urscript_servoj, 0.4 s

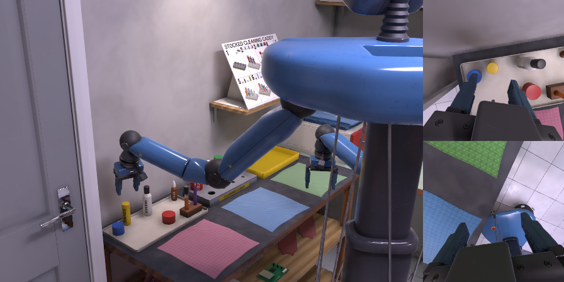R joints -32 30 73 0 -102 32, 527 69 92, 0 0 -100, 0 -100 0, 94. L joints 77 36 74 13 -94 -39, 266 797 167, 27 19 -94, 58 -81 0, 56. Torso joints 717. Base. Camera -1204 334 938, 93 10 -36, 11 -99 0
servoj([-0.5667, 0.5179, 1.2661, 0.0005, -1.7840, 0.5668]) # right
rq_move(0) # right
servoj([1.3435, 0.6210, 1.2865, 0.2258, -1.6469, -0.6724]) # left
rq_move(104) # left
set_torso([0.717])
set_base([0.000, 0.000, 0.0000])

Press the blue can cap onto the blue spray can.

servoj([-0.5663, 0.5191, 1.2634, 0.0003, -1.7830, 0.5664]) # right
servoj([1.4262, 0.6699, 1.0431, 0.2517, -1.4713, -0.8123]) # left
rq_move(93) # left
set_base([0.000, 0.000, -0.0003])
